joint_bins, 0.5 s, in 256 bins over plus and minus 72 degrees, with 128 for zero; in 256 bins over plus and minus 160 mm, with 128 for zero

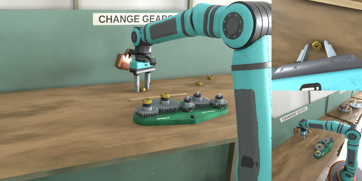R joints 1 9 96 0 75 -13, 741 -17 17, 0 0 -100, -20 98 0, 50. Base. Camera -344 660 408, 82 -49 -30, -51 -86 2

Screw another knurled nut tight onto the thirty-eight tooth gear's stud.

128 128 128 128 128 128 0 128 128 128
